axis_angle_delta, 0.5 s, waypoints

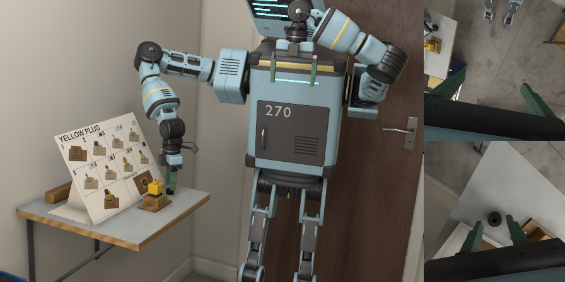R 302 -385 37, -1 -1 -100, 77 64 -1, 46. L 365 27 463, 1 0 -100, 0 100 0, 110. Base. Camera 1971 245 714, -92 -27 -27, -29 96 5

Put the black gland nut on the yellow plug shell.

right position: 0.1 -0.1 -2.1; rotation: 0.37 -0.91 -0.18 0.1
left position: 0.0 0.0 0.0
base: 0.0 0.0 0.0
